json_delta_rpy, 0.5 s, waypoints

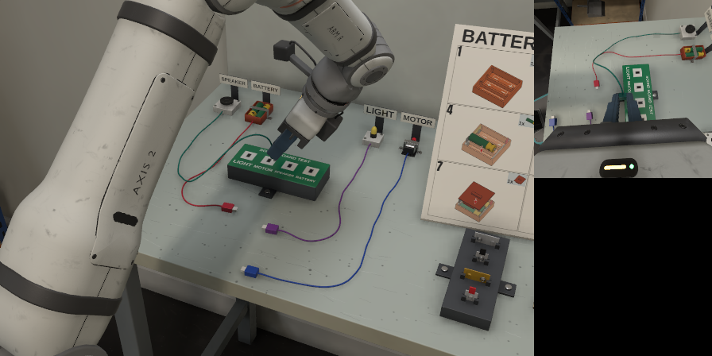R 577 -221 92, 24 50 -84, 92 -39 3, 13. Camera -281 -212 680, 80 1 -60, 0 -100 -1

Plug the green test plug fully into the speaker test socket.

{"arm": {"position": {"x": 31.3, "y": -24.6, "z": -19.9}, "rotation": {"roll": 11.2, "pitch": -3.3, "yaw": -0.7}, "grip": 0.07}}
